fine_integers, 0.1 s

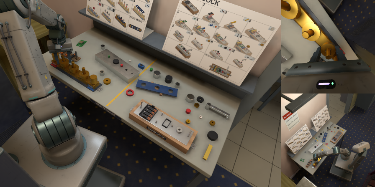R 470 279 58, -1 0 -100, -66 75 0, 49. Base. Camera -171 -319 745, 65 15 -75, 34 -93 11
47023,27940,5758,11110,-29284,-3,4877,0,0,0

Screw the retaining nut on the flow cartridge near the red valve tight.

47133,28035,5745,3025,-31252,27,3879,6,0,-3
